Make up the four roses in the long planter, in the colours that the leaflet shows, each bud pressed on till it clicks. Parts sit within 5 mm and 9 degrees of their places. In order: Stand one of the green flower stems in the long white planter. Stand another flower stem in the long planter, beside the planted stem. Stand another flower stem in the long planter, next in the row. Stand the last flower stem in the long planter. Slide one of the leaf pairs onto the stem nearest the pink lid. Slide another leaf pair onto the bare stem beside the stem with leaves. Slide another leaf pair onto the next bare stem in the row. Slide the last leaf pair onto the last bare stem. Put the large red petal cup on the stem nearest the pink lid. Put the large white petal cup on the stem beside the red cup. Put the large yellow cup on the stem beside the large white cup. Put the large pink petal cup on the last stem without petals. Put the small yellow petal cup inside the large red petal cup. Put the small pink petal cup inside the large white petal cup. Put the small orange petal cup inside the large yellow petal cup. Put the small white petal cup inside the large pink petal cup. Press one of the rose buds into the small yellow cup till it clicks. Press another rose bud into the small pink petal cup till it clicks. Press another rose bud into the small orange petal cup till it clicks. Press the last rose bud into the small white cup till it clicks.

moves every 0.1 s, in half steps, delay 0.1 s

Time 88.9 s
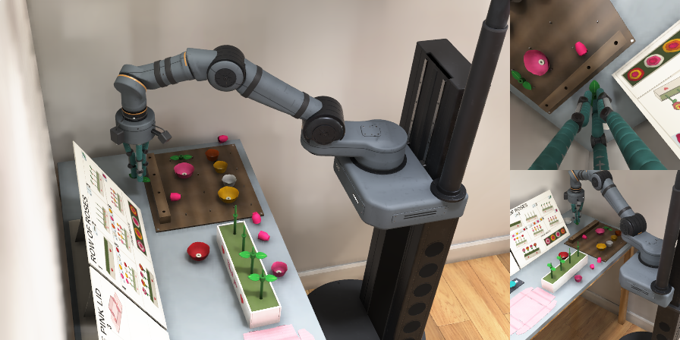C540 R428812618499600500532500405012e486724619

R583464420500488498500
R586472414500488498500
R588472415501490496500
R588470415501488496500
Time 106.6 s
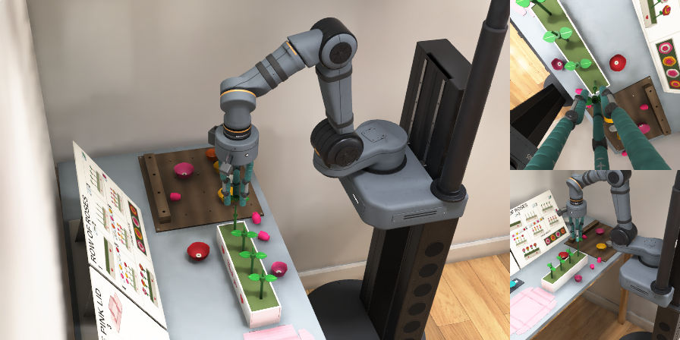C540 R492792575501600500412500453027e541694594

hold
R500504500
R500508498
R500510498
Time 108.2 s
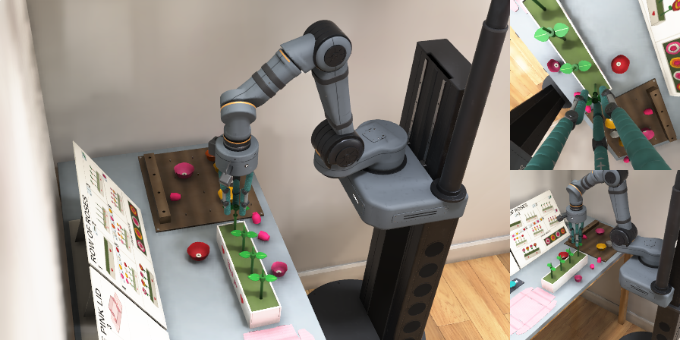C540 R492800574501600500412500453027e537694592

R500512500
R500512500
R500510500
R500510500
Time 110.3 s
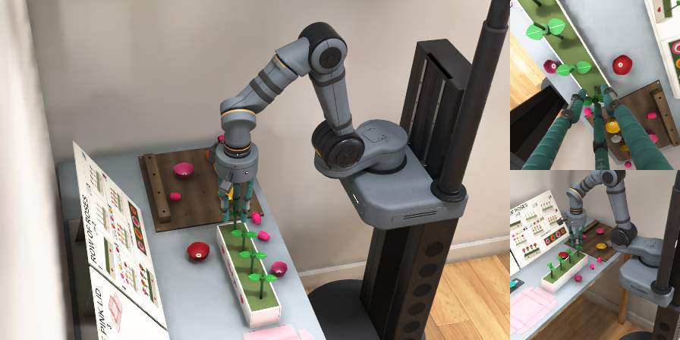C540 R492804574501600500411501453036e536695592

R464464488
R429482478
R410514470
R410542472
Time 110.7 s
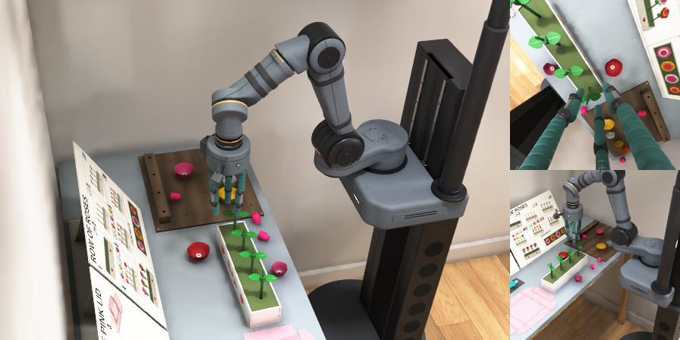C540 R479799570501600500412501453056e527698589

R433562479500500502500
R460572487
R483576492
R495576497
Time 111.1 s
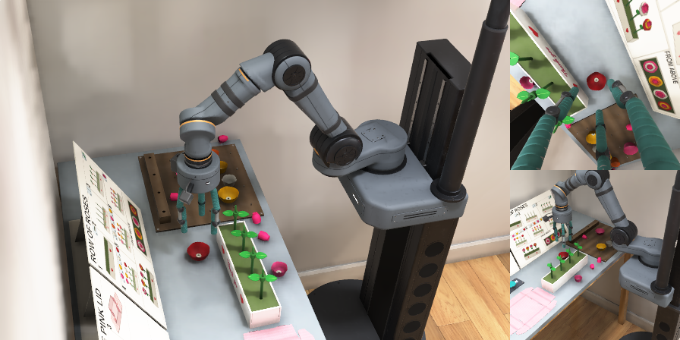C540 R469811567501600500412501453068e513706584

R500564498
R502546500
R502530500
R502520500
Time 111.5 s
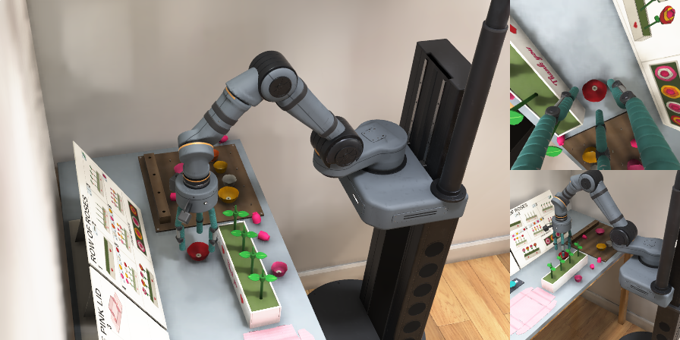C540 R469824567501600500411501454068e508710582

R500510500
hold
hold
hold
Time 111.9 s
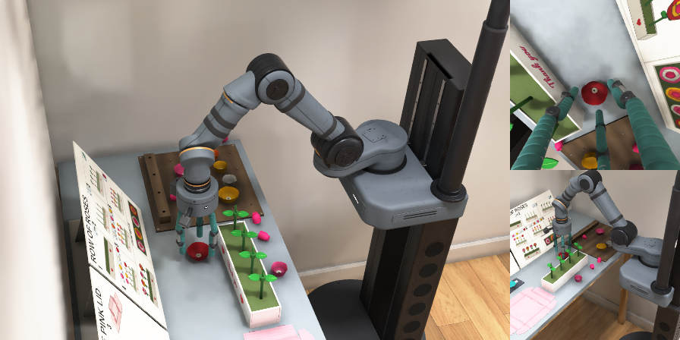C540 R469825567500600500411500454068e508710582

hold
R502514500
R502526500
R502528500
R500520500
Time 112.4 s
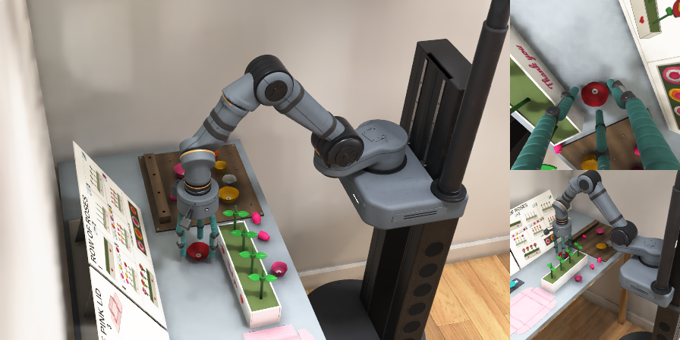C540 R469829567500600500411500454068e506712581

R500510500
hold
hold
R500500500500498500480
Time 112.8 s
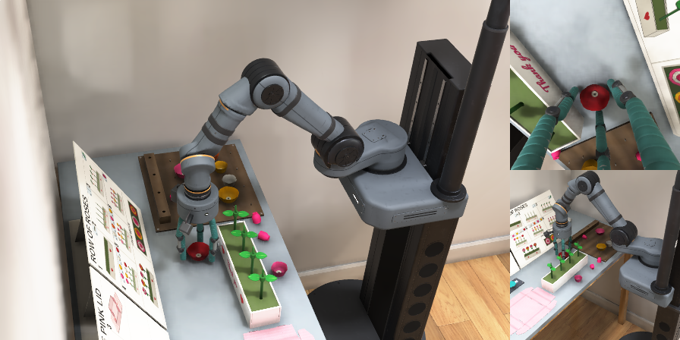C540 R469831567500600500411500453068e505713581

hold
hold
hold
hold
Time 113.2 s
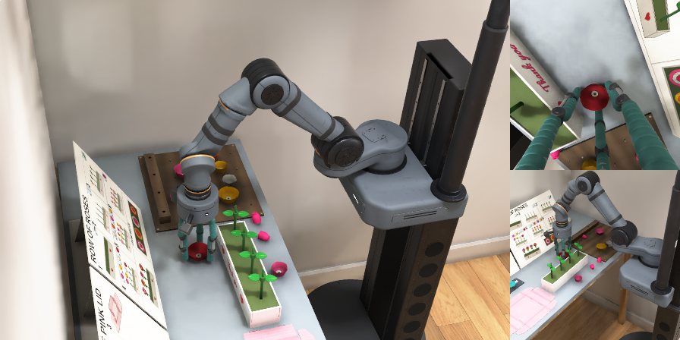C540 R469831567500600500412500453054e505713581

hold
hold
R500500500500500500494
hold
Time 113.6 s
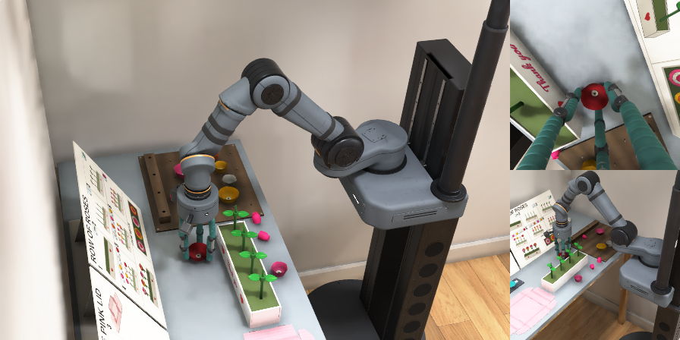C540 R469831567500600500412500453052e505713581

hold
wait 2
R500478500
R500452500
R504426499
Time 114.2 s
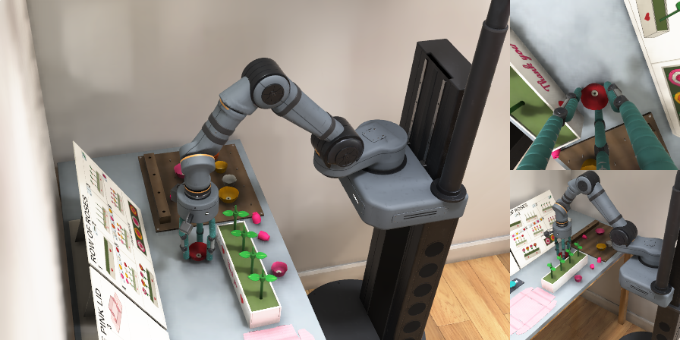C540 R469828567500600500412500453052e508710582

R507412495
R516408485
R528412473502502498500
R547420453
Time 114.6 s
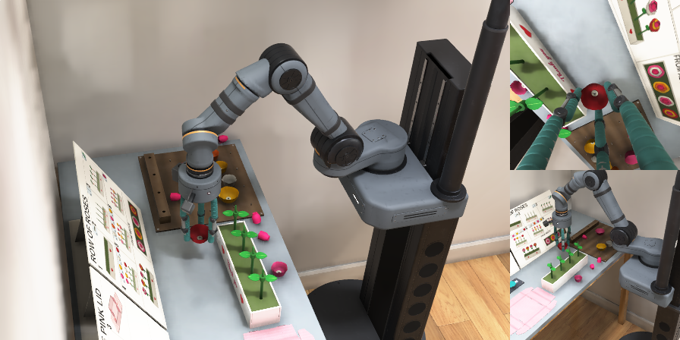C540 R471809565500600499412499453052e519702584

R565428434
R578440425
R585450420
R585454418
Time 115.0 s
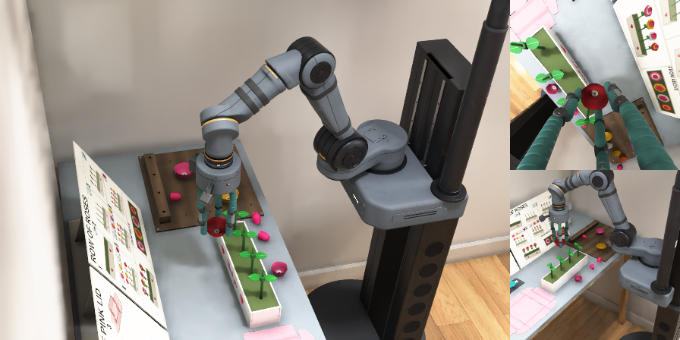C540 R488793549500600500412500453052e534698579

R585456418500500500500
R580460423
R570466433
R549490453
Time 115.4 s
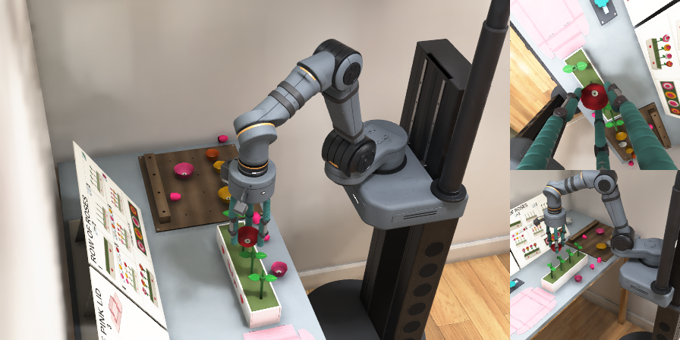C540 R504785535499600500412499453052e545696574

R529514471
R513524486
R505518495
R500510500
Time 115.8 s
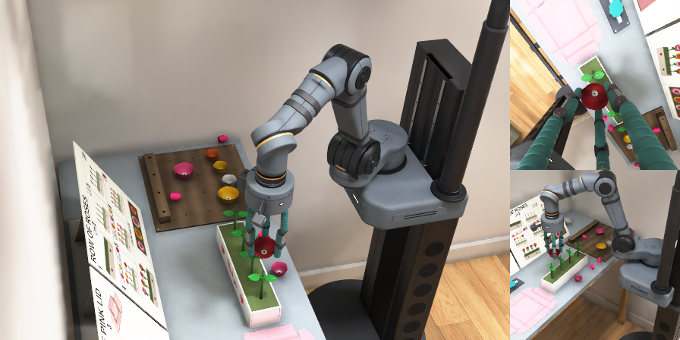C540 R509788529500600501412500453052e546697571

hold
hold
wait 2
R500500498
R499502494
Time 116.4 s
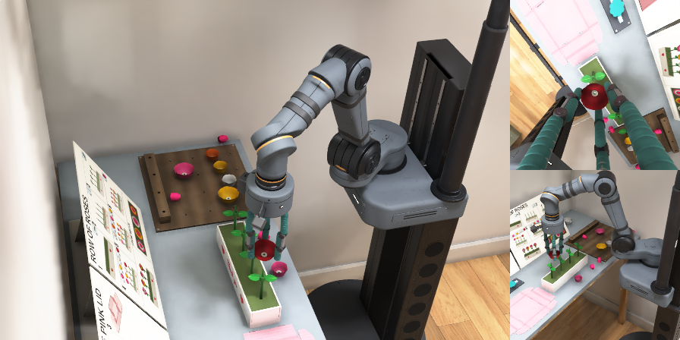C540 R509788529500600500412500453052e546697571

R500504490
R501506488
R500506490
R500504490
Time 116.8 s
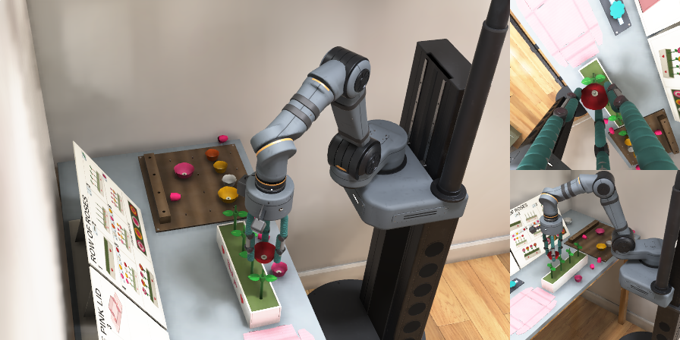C540 R509789527500600501412500453052e545697569

R500504490
R500506490
R500508492
R498508491
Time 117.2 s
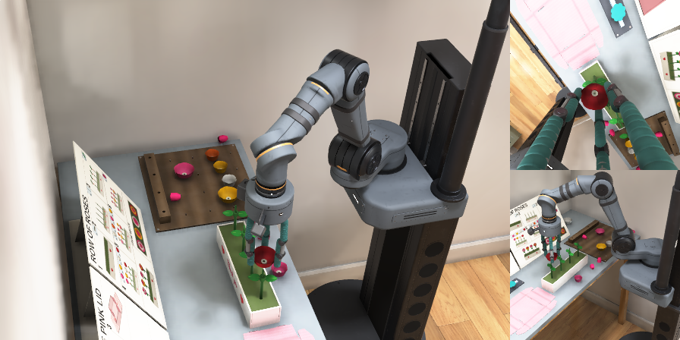C540 R509790525500600501412500453052e545698567

R499508494
R499508496
R500510498
R500512500
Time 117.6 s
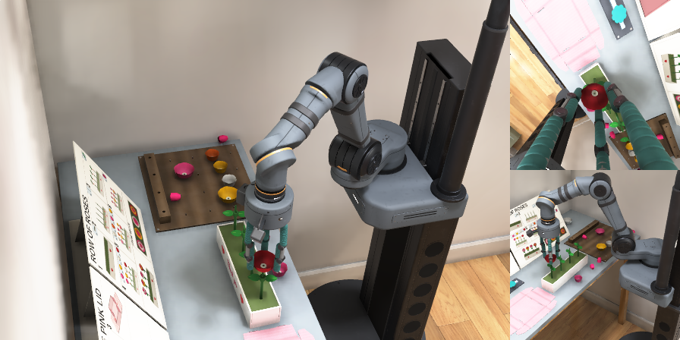C540 R509792524500600500412500453052e544699566

R500512500
R500512500
R500512502
R500510502
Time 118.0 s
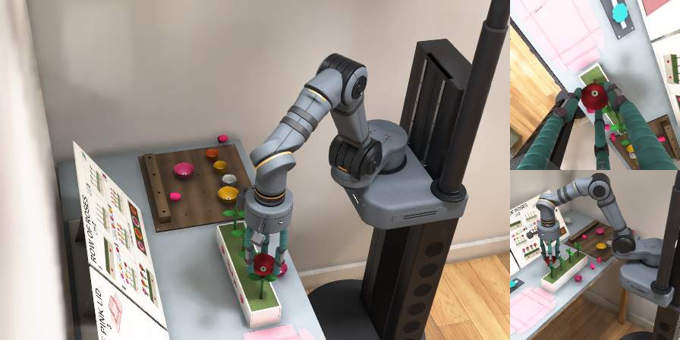C540 R509795524500600500412500453052e544699565

R500510500
R500510500
R500512500
R500510500
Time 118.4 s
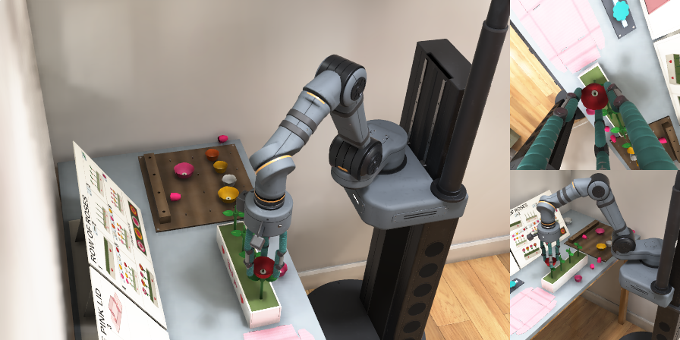C540 R509797524500600500412500453052e543699565

R500508500
hold
hold
hold
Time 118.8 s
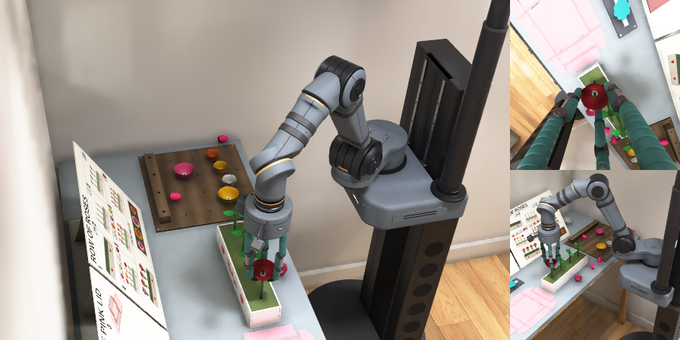C540 R509799524500600500412500453052e543699564

R500500500500500500510
R500500500500500500509
hold
hold
